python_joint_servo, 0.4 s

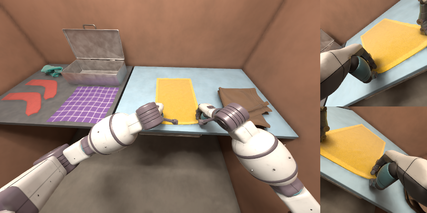R joints 35 41 -19 135 22 -87 37, 579 -214 871, 7 0 -100, 100 6 7, 15, tips 22 42 152, 30 75 154, 6 78 154. L joints 58 32 -54 132 11 -100 61, 572 31 870, 7 0 -100, -100 1 -7, 9, tips 22 -45 152, 30 -74 154, 6 -74 153. Torso joints 452. Base. Head 3 49. Camera 207 4 1406, 66 3 -75, 5 -100 0
right.servo_j([0.602, 0.707, -0.334, 2.358, 0.379, -1.521, 0.645])
right.gripper.move(0.015)
right.move_thumb(0.022, 0.042, 0.152)
right.move_index(0.030, 0.075, 0.154)
right.move_middle(0.006, 0.078, 0.154)
left.servo_j([1.011, 0.552, -0.944, 2.304, 0.188, -1.747, 1.064])
left.gripper.move(0.009)
left.move_thumb(0.022, -0.045, 0.152)
left.move_index(0.030, -0.074, 0.154)
left.move_middle(0.006, -0.074, 0.153)
torso.move(0.452)
base.move(0.000, 0.000, 0.000)
head.move(0.048, 0.851)

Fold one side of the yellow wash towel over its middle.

right.servo_j([0.599, 0.706, -0.336, 2.354, 0.372, -1.513, 0.644])
right.gripper.move(0.000)
right.move_thumb(0.023, 0.052, 0.150)
right.move_index(0.029, 0.068, 0.152)
right.move_middle(0.006, 0.073, 0.153)
left.servo_j([1.009, 0.552, -0.944, 2.299, 0.189, -1.745, 1.063])
left.gripper.move(0.025)
left.move_thumb(0.021, -0.034, 0.154)
left.move_index(0.030, -0.079, 0.155)
left.move_middle(0.006, -0.079, 0.154)
